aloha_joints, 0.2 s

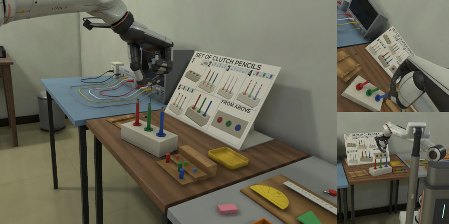R joints -46 -8 91 -48 72 4, 493 318 197, 19 -14 -97, 90 41 12, 0, tips 23 56 154, 26 75 157, 9 63 94, -14 60 84, -31 58 76. Torso joints 162. Camera 249 -454 388, 34 89 -32, 94 -34 6
[-0.801, -0.144, 1.587, -0.833, 1.250, 0.070, 0.00, 0.023, 0.056, 0.154, 0.026, 0.075, 0.157, 0.009, 0.063, 0.094, -0.014, 0.060, 0.084, -0.031, 0.058, 0.076, 0.162]

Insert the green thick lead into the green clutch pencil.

[-0.806, -0.155, 1.638, -0.833, 1.209, 0.110, 0.00, 0.024, 0.059, 0.153, 0.027, 0.073, 0.156, 0.009, 0.063, 0.095, -0.014, 0.060, 0.083, -0.030, 0.058, 0.076, 0.162]
